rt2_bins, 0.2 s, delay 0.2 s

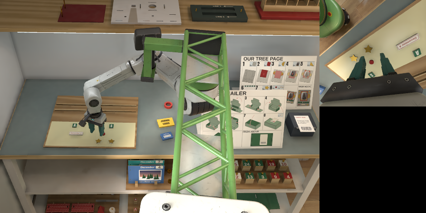R 505 459 861, 0 0 -100, 29 96 0, 43. Base. Camera -694 76 2225, 72 5 -69, 9 -100 3

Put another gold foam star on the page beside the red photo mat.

0 127 128 127 128 128 128 139 128 128 128
